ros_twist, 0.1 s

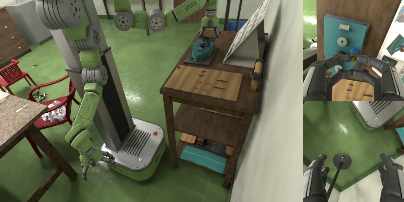R 175 -429 689, 0 0 -100, 60 80 0, 126, tips 18 -74 147, 18 74 147, -18 74 147, -18 -74 147. L 458 405 957, 0 0 -100, 98 18 0, 8, tips 19 12 130, 18 -12 130, -18 -5 130, -18 6 130. Base. Camera 692 -651 1483, -42 61 -67, 88 45 -14

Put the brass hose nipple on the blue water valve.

right_twist: {linear: {x: 0.000, y: 0.000, z: 0.000}, angular: {x: 0.00, y: 0.00, z: 0.00}}
right_gripper: {position: 0.126}
right_thumb: {thumb_x: 0.000, thumb_y: 0.000, thumb_z: 0.000}
right_index: {index_x: 0.000, index_y: 0.000, index_z: 0.000}
right_middle: {middle_x: 0.000, middle_y: 0.000, middle_z: 0.000}
right_ring: {ring_x: 0.000, ring_y: 0.000, ring_z: 0.000}
left_twist: {linear: {x: 0.000, y: 0.003, z: -0.005}, angular: {x: 0.05, y: 0.02, z: 0.00}}
left_gripper: {position: 0.000}
left_thumb: {thumb_x: 0.000, thumb_y: 0.000, thumb_z: 0.000}
left_index: {index_x: 0.000, index_y: 0.000, index_z: 0.000}
left_middle: {middle_x: 0.000, middle_y: 0.000, middle_z: 0.000}
left_ring: {ring_x: 0.000, ring_y: 0.000, ring_z: 0.000}
cmd_vel: {linear: {x: 0.000, y: 0.000}, angular: {z: 0.00}}
